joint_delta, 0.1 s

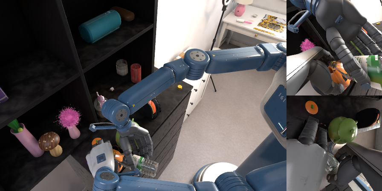R joints 93 0 -95 37 -63 98 -44, 855 112 137, -17 75 -64, -33 -66 -68, 50, tips 22 27 177, 29 98 178, 5 99 178, -18 96 172, -40 94 155. L joints 73 9 -34 33 82 -81 -61, 968 66 94, -4 -25 -97, -29 93 -23, 93, tips 21 -7 177, 30 -121 178, 6 -122 178, -17 -117 173, -39 -120 155. Torso joints 724. Camera 867 450 956, -8 -66 -75, -99 11 0

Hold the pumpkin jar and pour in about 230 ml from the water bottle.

R513537478613460431555485t500520496i500487497m500493498r500499500l500500500 L499501500502500500501485t501491500i499505500m500505499r500500500l500499500
